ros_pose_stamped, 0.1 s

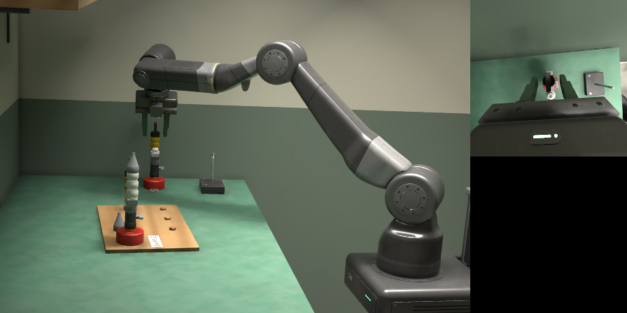R 611 -523 1037, -3 -42 -91, -100 6 0, 44. Camera 785 1613 1444, -18 -96 -21, -98 17 5
pose: {position: {x: 0.6111, y: -0.5228, z: 1.0374}, orientation: {x: 0.669, y: -0.711, z: 0.148, w: 0.157}}
gripper: {position: 0.0445}

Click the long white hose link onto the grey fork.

pose: {position: {x: 0.6105, y: -0.5229, z: 1.0431}, orientation: {x: 0.669, y: -0.711, z: 0.147, w: 0.157}}
